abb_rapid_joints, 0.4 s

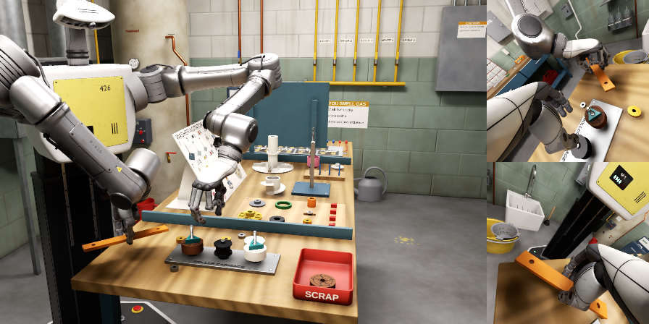R joints 101 37 -128 100 -31 55 48, 425 -80 854, 0 0 -100, -98 20 0, 23, tips 15 31 134, 26 69 135, 7 70 135, -11 47 60. L joints 85 58 -93 117 100 -34 -20, 567 81 909, 1 0 -100, -5 100 0, 43, tips 14 -21 134, 25 -80 135, 6 -80 135, -11 -44 72. Torso joints 695. Base. Camera 1366 -557 1324, -70 67 -26, 69 72 -1
T_ROB_R: MoveAbsJ [100.7,37.3,-128.4,99.8,-31.0,55.2,47.9], vmax, fine, tool0;
T_ROB_R: g_MoveTo 22.8;
T_ROB_R: Set_thumb [15.3,30.5,133.9];
T_ROB_R: Set_index [26.1,69.2,135.2];
T_ROB_R: Set_middle [6.6,69.9,135.4];
T_ROB_R: Set_ring [-10.8,46.8,60.3];
T_ROB_L: MoveAbsJ [85.5,58.3,-92.9,116.8,100.4,-33.9,-19.8], vmax, fine, tool0;
T_ROB_L: g_MoveTo 42.6;
T_ROB_L: Set_thumb [13.8,-21.4,133.5];
T_ROB_L: Set_index [25.5,-80.4,135.1];
T_ROB_L: Set_middle [6.5,-80.0,135.4];
T_ROB_L: Set_ring [-10.6,-43.8,71.6];
Set_torso [694.5];
Set_base [0.0,0.0,0.0];

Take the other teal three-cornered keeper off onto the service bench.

T_ROB_R: MoveAbsJ [100.9,37.4,-128.4,99.9,-30.9,55.4,48.0], vmax, fine, tool0;
T_ROB_R: g_MoveTo 8.1;
T_ROB_R: Set_thumb [13.3,50.5,127.9];
T_ROB_R: Set_index [24.4,58.0,131.9];
T_ROB_R: Set_middle [5.8,61.8,132.3];
T_ROB_R: Set_ring [-10.8,46.1,60.7];
T_ROB_L: MoveAbsJ [88.1,57.7,-96.8,124.4,90.4,-29.9,-6.9], vmax, fine, tool0;
T_ROB_L: g_MoveTo 42.8;
T_ROB_L: Set_thumb [14.0,-21.3,133.6];
T_ROB_L: Set_index [25.6,-81.2,135.0];
T_ROB_L: Set_ring [-10.6,-43.8,71.8];
Set_torso [692.9];
Set_base [0.0,0.1,0.0];
